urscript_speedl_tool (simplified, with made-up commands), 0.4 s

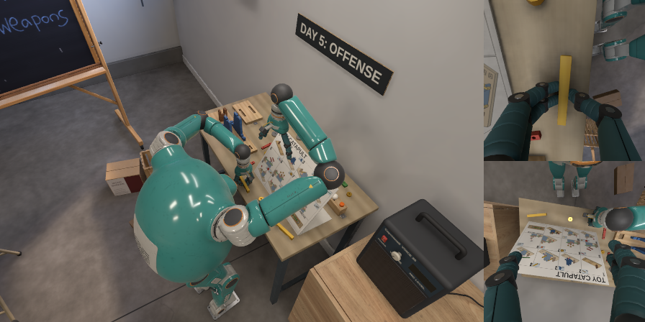R 126 799 788, 0 100 0, -63 0 78, 126, tips 0 -75 146, 12 74 147, -12 74 147. L 4 1186 899, 2 100 1, -92 3 -40, 7, tips 0 12 145, 12 -13 147, -12 -13 146. Base. Camera 1204, 0 75 66, 100 1 0

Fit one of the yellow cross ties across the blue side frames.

right: speedl(in_tool([0.000, 0.000, 0.000, 0.00, 0.00, 0.00]), a=5)
right: rq_move(0)
right: set_thumb([0.000, 0.000, 0.000])
right: set_index([0.000, 0.000, 0.000])
right: set_middle([0.000, 0.000, 0.000])
left: speedl(in_tool([-0.005, 0.000, -0.042, 0.00, 0.00, 0.00]), a=5)
left: rq_move(255)
left: set_thumb([0.000, 0.000, 0.000])
left: set_index([0.000, 0.003, 0.000])
left: set_middle([0.000, 0.000, 0.000])
set_base([0.000, 0.000, 0.000])
